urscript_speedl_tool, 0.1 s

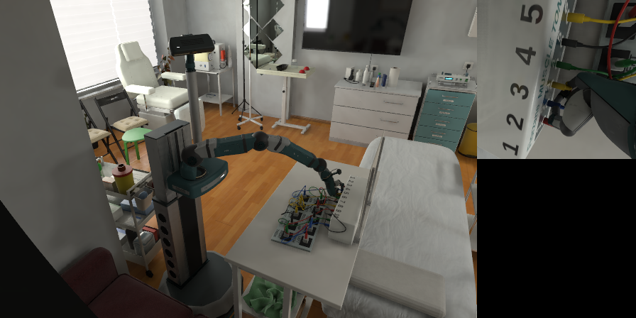R 560 1015 1407, 85 40 35, -25 88 -40, 0, tips 15 35 106, 18 56 108, 7 45 63. Base. Camera 1915, -1 49 87, 100 3 0

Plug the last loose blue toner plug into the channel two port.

speedl(in_tool([-0.025, 0.003, -0.003, 0.00, 0.00, 0.00]), a=5)
rq_move(255)
set_thumb([0.001, -0.021, 0.011])
set_index([0.000, 0.009, 0.021])
set_middle([0.000, 0.000, 0.000])
set_base([0.002, 0.000, -0.01])
